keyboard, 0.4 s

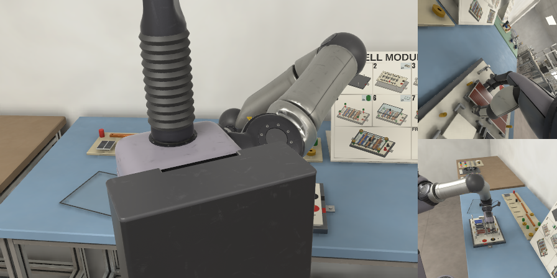R 133 660 1033, 1 100 -2, 99 -1 -15, 41, tips 12 12 105, 20 65 105, 5 65 105, -8 35 50. Base. Camera 694, -2 45 89, 100 5 0

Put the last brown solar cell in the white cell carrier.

> r2 l1 x15
